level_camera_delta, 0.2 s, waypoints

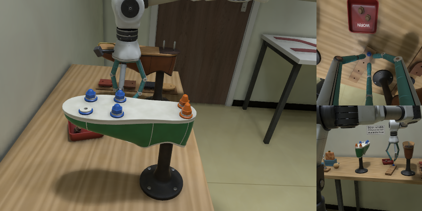R -69 400 681, 1 100 0, 14 0 99, 27, tips 0 -20 199, 17 10 199, -17 10 199. Camera 477, 5 51 86, 100 -9 0

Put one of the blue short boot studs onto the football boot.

R500515500499499500501t500500500i500500500m501499499
